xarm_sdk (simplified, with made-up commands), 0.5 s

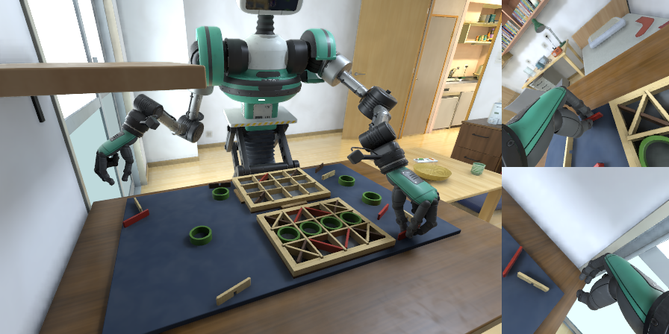R 312 -505 76, 3 -7 -100, 38 -92 8, 19, tips 15 30 124, 24 64 125, 6 64 126, -10 40 66, -21 40 59. L 655 167 32, 12 4 -99, -95 -30 -12, 0, tips 15 -38 124, 24 -52 126, 6 -54 125, -10 -40 64, -21 -39 58. Base. Camera 1014 -281 384, -89 21 -40, 23 97 -1
right.set_servo_cartesian([311.6, -505.4, 75.5, 175.3, -0.2, 22.7])
right.set_gripper_position(167)
right.move_thumb(14.7, 30.3, 124.0)
right.move_index(23.5, 63.8, 125.2)
right.move_middle(6.0, 64.3, 125.5)
right.move_ring(-10.3, 39.9, 65.9)
right.move_little(-21.2, 39.5, 59.1)
left.set_servo_cartesian([655.4, 167.0, 32.1, -172.9, -0.2, -72.3])
left.set_gripper_position(2)
left.move_thumb(14.8, -38.0, 124.5)
left.move_index(23.6, -52.4, 126.4)
left.move_middle(6.2, -54.2, 125.0)
left.move_ring(-10.0, -40.4, 64.1)
left.move_little(-21.3, -39.2, 57.9)
base.move(0.0, 0.0, 0.0)

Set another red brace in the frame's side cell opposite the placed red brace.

right.set_servo_cartesian([311.6, -505.4, 75.6, 175.3, -0.2, 22.7])
right.set_gripper_position(172)
right.move_thumb(14.8, 30.0, 124.0)
right.move_index(23.3, 63.8, 125.2)
right.move_middle(5.9, 64.5, 124.7)
right.move_ring(-10.4, 39.8, 65.8)
right.move_little(-20.9, 39.5, 59.1)
left.set_servo_cartesian([625.7, 136.6, 70.7, -172.7, 0.9, -79.6])
left.set_gripper_position(0)
left.move_thumb(17.8, -60.0, 115.5)
left.move_index(21.6, -42.4, 121.3)
left.move_middle(5.2, -43.2, 120.0)
left.move_ring(-9.9, -40.2, 58.6)
left.move_little(-20.8, -39.2, 54.5)
